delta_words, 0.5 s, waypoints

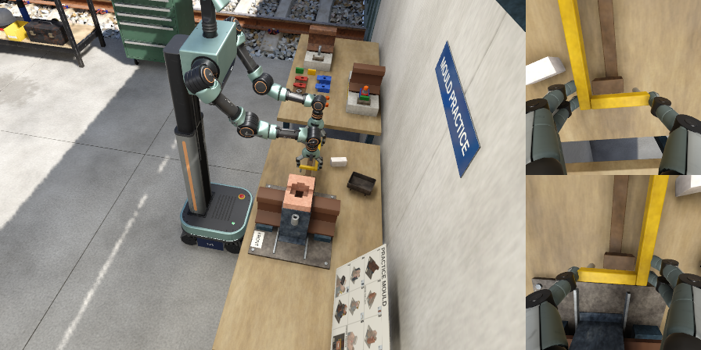R 276 1358 1346, 3 99 14, 100 -2 -7, 90, tips 0 -54 146, 12 55 147, -12 52 146. L 318 1359 1549, -3 99 -14, -94 2 33, 90, tips 0 54 146, 12 -54 147, -12 -51 147. Base. Camera 1469, 2 73 68, 100 -2 0

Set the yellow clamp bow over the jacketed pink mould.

R right 63 up 185 near 12 tipaway 0 close 15t500542492i500467497m500464495 L right 63 up 185 near 12 tipaway 0 close 15t500457492i500535497m500534496 B500500500
